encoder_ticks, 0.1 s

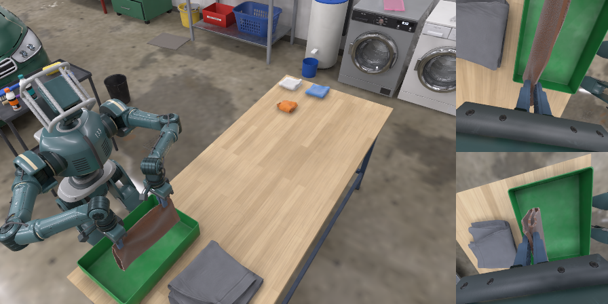R joints 97 39 -81 87 -87 103 -42, 515 -207 294, 4 0 -100, -100 -1 -4, 7. L joints 100 11 -84 71 96 -100 -28, 516 18 293, 3 0 -100, -100 0 -3, 8. Torso joints 414. Base. Camera 1247 -454 1350, -45 56 -69, 80 60 -4
3157,2497,1132,3035,1063,3219,1566,7,3186,2172,1091,2861,3135,915,1726,8,414,0,0,2048

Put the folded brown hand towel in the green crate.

3153,2497,1128,3013,1056,3215,1542,4,3181,2150,1087,2825,3128,920,1711,5,414,0,0,2048
